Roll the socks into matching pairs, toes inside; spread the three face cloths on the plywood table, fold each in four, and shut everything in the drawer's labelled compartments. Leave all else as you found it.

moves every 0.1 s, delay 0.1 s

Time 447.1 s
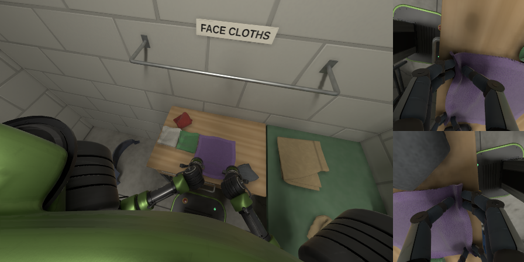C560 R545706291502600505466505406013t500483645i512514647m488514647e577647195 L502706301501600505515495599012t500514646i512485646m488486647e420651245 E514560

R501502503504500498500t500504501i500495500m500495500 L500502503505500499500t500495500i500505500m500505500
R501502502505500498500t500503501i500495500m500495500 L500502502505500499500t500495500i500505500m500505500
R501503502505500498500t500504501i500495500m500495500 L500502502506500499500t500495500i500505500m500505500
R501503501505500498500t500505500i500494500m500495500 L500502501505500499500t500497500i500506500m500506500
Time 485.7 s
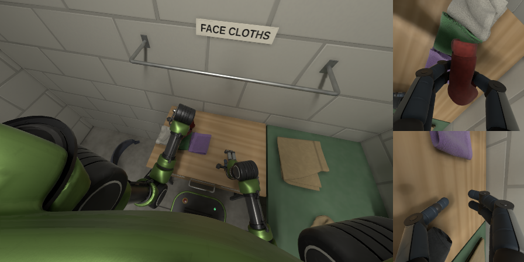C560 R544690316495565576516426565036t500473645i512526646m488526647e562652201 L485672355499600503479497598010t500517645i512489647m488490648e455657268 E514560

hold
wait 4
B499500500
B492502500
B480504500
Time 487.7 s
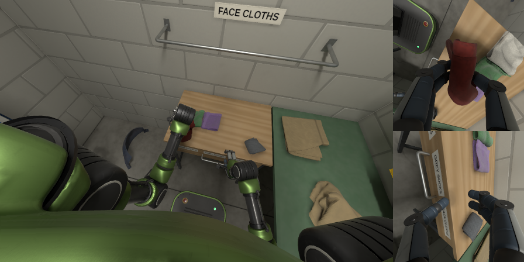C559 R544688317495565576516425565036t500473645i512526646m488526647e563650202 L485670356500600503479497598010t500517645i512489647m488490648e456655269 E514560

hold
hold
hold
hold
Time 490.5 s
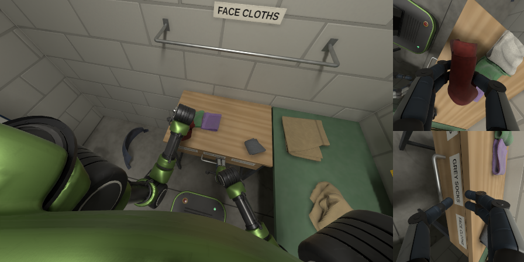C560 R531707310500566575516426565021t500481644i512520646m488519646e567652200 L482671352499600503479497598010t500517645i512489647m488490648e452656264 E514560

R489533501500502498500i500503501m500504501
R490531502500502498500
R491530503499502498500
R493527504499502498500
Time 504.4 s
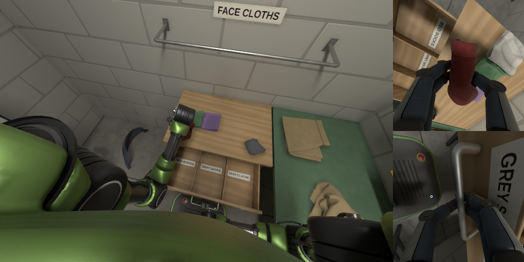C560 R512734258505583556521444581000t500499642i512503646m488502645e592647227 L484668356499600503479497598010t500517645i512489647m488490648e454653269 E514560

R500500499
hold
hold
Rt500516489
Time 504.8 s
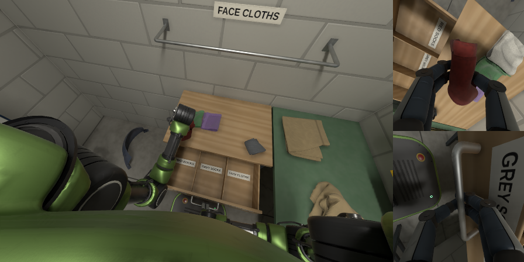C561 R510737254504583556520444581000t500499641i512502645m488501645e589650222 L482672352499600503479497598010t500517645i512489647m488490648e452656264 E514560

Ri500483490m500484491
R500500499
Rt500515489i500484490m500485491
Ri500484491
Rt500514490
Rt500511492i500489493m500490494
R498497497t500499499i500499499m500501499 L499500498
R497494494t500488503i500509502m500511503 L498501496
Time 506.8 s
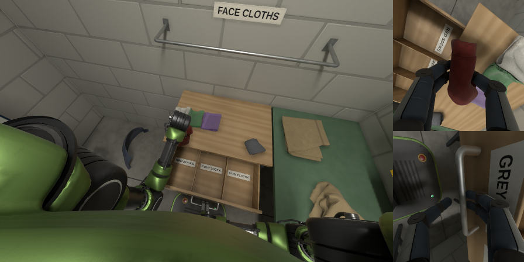C560 R509735251504583556520444580025t500479645i512521647m488520647e590650225 L478677344500600499482501598010t500517645i512489647m488490648e448657257 E514560

R499485487 L496507491499502500500
R499483488i500495499 L496507491499502500500
R499480492501497501500i500497500m500495499 L496506491
R500478497503494502500i500499500m500499500 L496506491498501500500
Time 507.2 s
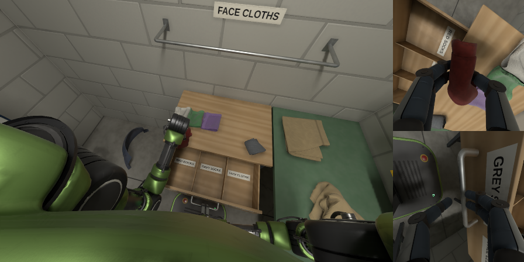C560 R508732248504583556520444580024t500480645i512520646m488521647e592649227 L477679342500600498484502599010t500517645i512489647m488490648e447657253 E514560

R501475501504491503500 L497507491498501499500
R501472505505490504500i500501500 L497507492
R502469507506489504500 L498508492499502500500
R501468509506489504500 L497507492499502500500
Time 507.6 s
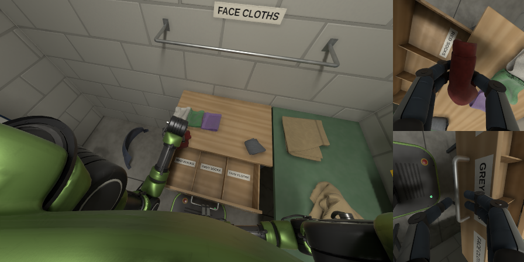C560 R509723248497580559515442580022t500480645i512518646m488519646e596647229 L476682339501600496485504599010t500517645i512489647m488490648e445657251 E514560

R502468511506488504500 L498508492498502500500
R503470513506489504500 L497507493
R503477511505491503500 L498506494
hold
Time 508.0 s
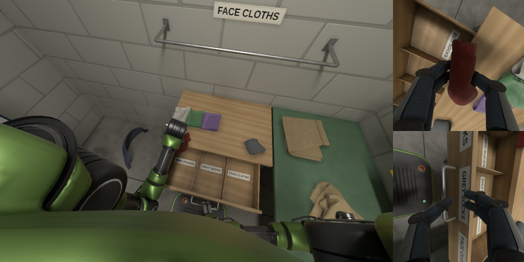C560 R509713251486577563509438578022t500480645i512519646m488519646e603643227 L475684337501600494487506599010t500516645i512489647m488490648e444657248 E514560

R500494502
L499500499500501500500
hold
hold
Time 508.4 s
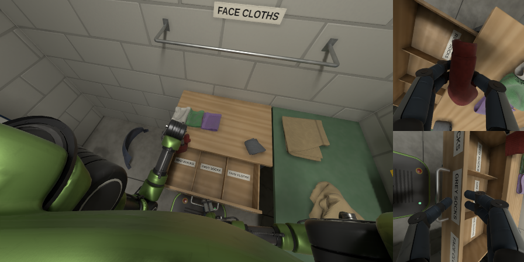C560 R509709253481574564505435576022t500480645i512519646m488519646e605642226 L475685336500600494487506599010t500516645i512489647m488490648e444656247 E514560

hold
hold
hold
R500501500
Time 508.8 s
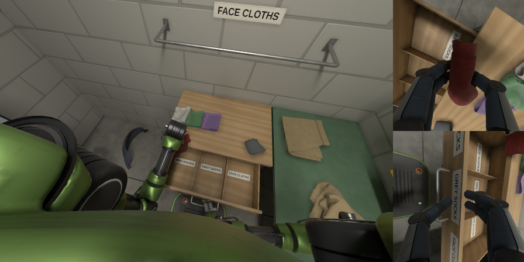C560 R509709253481574564505435576022t500480645i512519646m488519646e605642226 L475685336500600494488506599010t500516645i512489647m488490648e444656247 E514560

hold
hold
hold
hold
R502493510505497498500t500493500i500507500m500508500 L500502498499500499500
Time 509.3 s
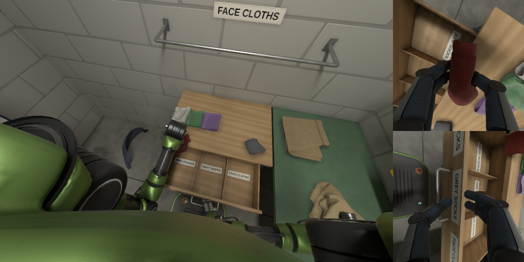C560 R509709253481574564505435576022t500480645i512519646m488519646e605642226 L475685336500600494488506599010t500516645i512489647m488490648e444656247 E514560

R505486521509493496500t500484500i500516500m500516500 L499505496
R508480530512490495500t500477500i500523500m500523500 L499508494499501499500
R510478535512489495500t500474500i500527500m500527500 L498508493499501500500
R512479538513489495500t500478500i500522500m500523500 L498508493499501500500
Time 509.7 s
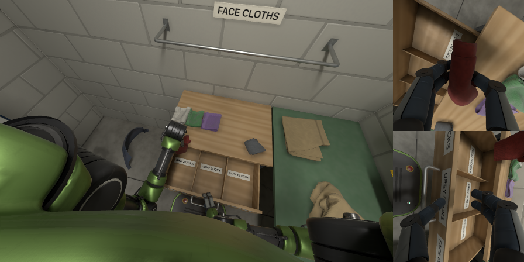C560 R511704260478569569497429570056t500462645i512536647m488535647e606641222 L475687335501600493488507599010t500516645i512489647m488490648e443656246 E514560

R513480539513489494500 L498508493499501500500
R513482540512489492500t500494500 L498509494
R513484540511489489500 L498509494499501500500
R515486540510489487500 L498509494
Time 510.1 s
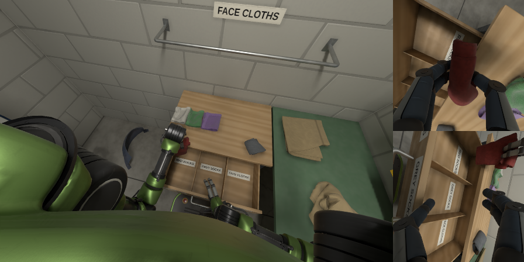C560 R514699272474561574485421560091t500445646i512553647m488553647e605639207 L474690333501600492489508599010t500516645i512489647m488490648e442656244 E514560

R518488540509489485500i500501500 L498509494
R522490539509489483500 L498509494499501500500
R524491539509489483500 L498509494
R525491537507489482500 L499509494
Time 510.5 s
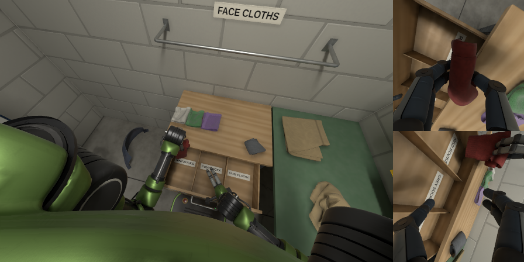C560 R520694286473557577465419548092t500445646i512554647m488554647e594641195 L474693331501600491490509599010t500516645i512489647m488490648e442656242 E514560

R526491536506489482500 L499510494
R527492535503489481500 L499510494499501500500
R528492534501489480500 L498510495
R530492532500489480500 L499510495499501499500
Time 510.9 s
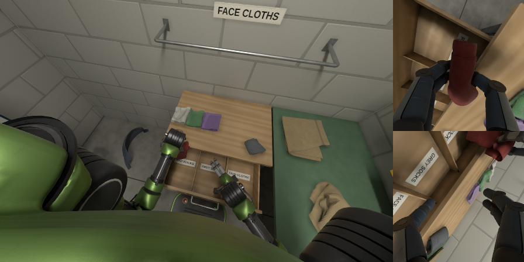C560 R530691300475558578441427535092t500445646i512554647m488554647e581644190 L474697329501599490490510599010t500516645i512489647m488490648e441655240 E514560

R530492531499489480500 L499510495
R531493528499489480500 L499510495499501500500
R530493526499489479500 L499510495499501500500
R529493524497489480500 L499511495
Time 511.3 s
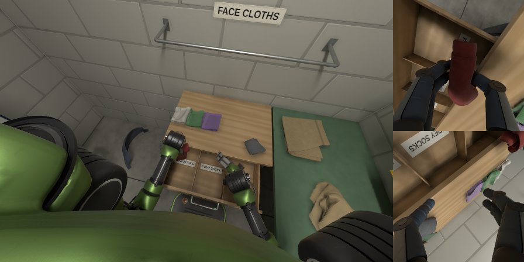C560 R540689310478564574422443526092t500445646i512554647m488554647e569648192 L473700327501599489491511599010t500516645i512489647m488490648e440655238 E514560

R528492524494489481500 L500511495
R528493522492489481500 L500511495499501500500
R528493520491489482500 L500511495
R528493519490489482500 L500511495
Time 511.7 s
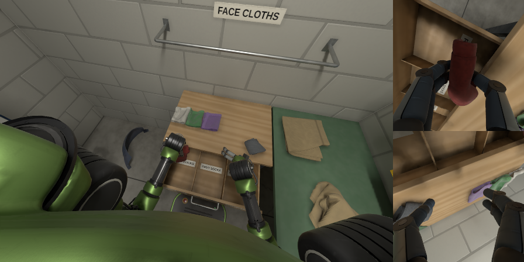C560 R549687317483571568410461519092t500445646i512554647m488554647e562652200 L473703326501599488492512599010t500516645i512489647m488490648e439655237 E514560

R527493518490489482500 L500511495499501500500
R526494516490489482500 L500511496
R526494515490489482500 L500511496499501499500
R526494514489490483500 L500511496
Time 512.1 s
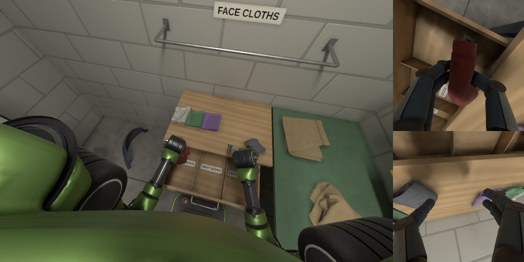C560 R559685324492582556402485508092t500445646i512554647m488554647e557655209 L473708325501599487493513599010t500516645i512489647m488490648e439654236 E514560

R525494513488490484500 L500509497
R524495513486490485500 L500507497
R524495512485491485500 L500506498
R524496512484491486500
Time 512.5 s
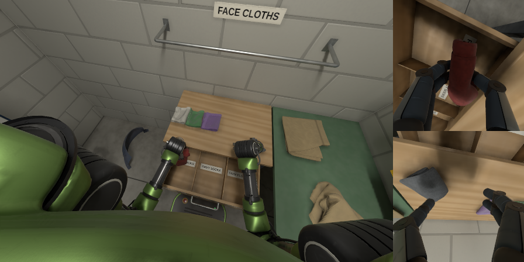C560 R567684328500589545400501498092t500445646i512554647m488554647e556656219 L473711324502599486493514599010t500516645i512489647m488490648e439654235 E514560

R523496511483491486500
R523496510483492487500
R523496509483492487500
R521496507485492488500
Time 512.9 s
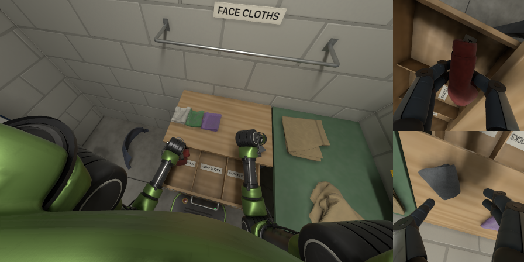C560 R576683332513596525403517485092t500445646i512554647m488554647e555657231 L473712324502599486493514599010t500516645i512489647m488490648e438654235 E514560

R519497506486492488500
R515498504489494490500
R511498503491496493500
R507499501495498496500
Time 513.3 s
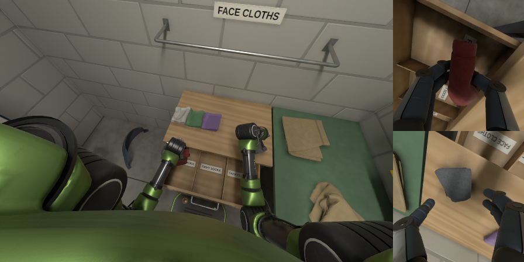C560 R582682333523597513407525474092t500445646i512554647m488554647e554656239 L473712323502599486493514599010t500516645i512489647m488490648e438654235 E514560

hold
R501499499499499499500
R500499499
hold
